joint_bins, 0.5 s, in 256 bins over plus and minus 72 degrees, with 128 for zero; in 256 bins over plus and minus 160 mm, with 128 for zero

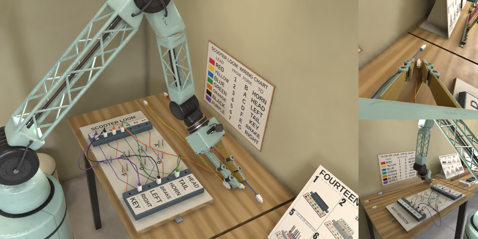R joints 39 41 126 -105 44 164, 446 -627 28, -16 -73 -67, -98 22 0, 27. Torso joints 17. Camera -566 -784 1029, 75 30 -59, 39 -92 4

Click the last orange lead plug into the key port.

128 128 128 128 128 128 0 128
